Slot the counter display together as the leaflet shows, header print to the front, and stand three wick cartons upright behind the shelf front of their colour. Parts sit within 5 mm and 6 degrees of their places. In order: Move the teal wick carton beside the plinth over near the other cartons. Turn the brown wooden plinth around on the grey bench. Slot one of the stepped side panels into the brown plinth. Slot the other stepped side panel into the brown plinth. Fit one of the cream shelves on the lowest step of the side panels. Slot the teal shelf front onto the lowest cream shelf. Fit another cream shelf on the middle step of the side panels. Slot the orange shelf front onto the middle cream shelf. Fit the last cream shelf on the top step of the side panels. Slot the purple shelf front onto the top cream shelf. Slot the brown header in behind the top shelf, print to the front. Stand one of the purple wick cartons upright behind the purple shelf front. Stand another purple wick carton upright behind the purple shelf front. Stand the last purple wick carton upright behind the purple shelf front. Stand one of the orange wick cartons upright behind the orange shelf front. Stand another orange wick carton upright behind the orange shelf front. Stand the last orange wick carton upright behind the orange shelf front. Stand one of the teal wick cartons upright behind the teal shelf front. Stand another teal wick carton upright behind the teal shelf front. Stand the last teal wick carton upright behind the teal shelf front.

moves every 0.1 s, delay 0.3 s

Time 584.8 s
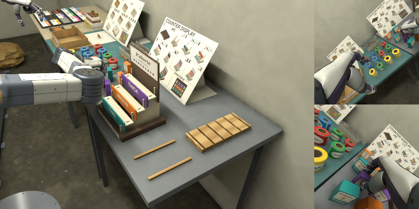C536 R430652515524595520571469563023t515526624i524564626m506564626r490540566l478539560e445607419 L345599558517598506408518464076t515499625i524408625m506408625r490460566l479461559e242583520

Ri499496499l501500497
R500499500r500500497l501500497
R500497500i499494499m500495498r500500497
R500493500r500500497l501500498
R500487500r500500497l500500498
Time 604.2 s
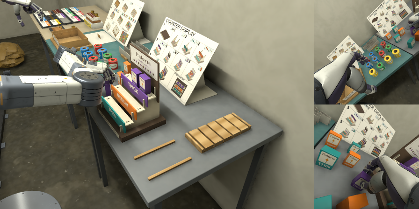C536 R442652499531595506593469517023t515526625i524564626m506564625r490540566l478540560e444610419 L345599558517598506408518464076t515499625i524408625m506408625r490460566l479461559e243583520

R500493500r500500497l501500498
R500487500r500500497l500500498
R500484500t500511497r500500497l500500498
R500484500
R500488500r500501497l500501498
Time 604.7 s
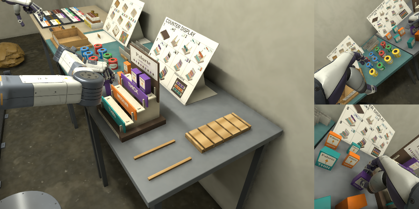C536 R442650499531595506594469517021t516529624i523565625m506563625r490540561l479540556e444610419 L345599558517598506408518464076t515499625i524408625m506408625r490460566l479461559e243583520

R500494500
hold
Rm500494498r499501498l500501498
hold
hold
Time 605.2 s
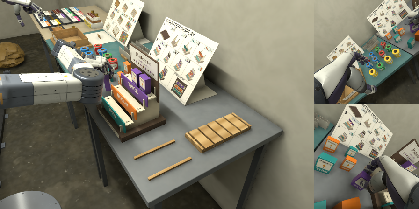C536 R442645499531595506593469517021t515528624i523565625m506563625r490541558l479541553e445607419 L345599558517598506408518464076t515499625i524408625m506408625r490460566l479461559e243583520

R501495497501499500500r500502499
R503489493501497499500
R506478486501494498500e514486483
R508469481500492498500e519479476
R511461475501490497500
R512457473501489496500
R513455471501488496500
